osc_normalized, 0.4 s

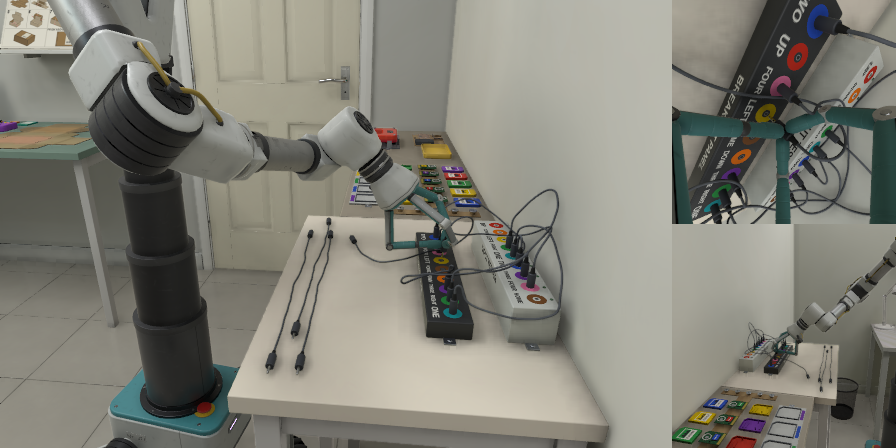R 617 7 45, 66 10 -74, 73 11 67, 6, tips 0 -7 164, 9 4 168, -10 4 168. Base. Camera 611 -817 426, -24 90 -38, 97 25 0

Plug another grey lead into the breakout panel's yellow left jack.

[-0.006, -0.002, -0.038, 0.000, 0.000, 0.000, 1.00, 0.000, 0.007, -0.006, -0.013, -0.006, -0.012, 0.012, -0.006, -0.009, 0.000, 0.000, 0.000]
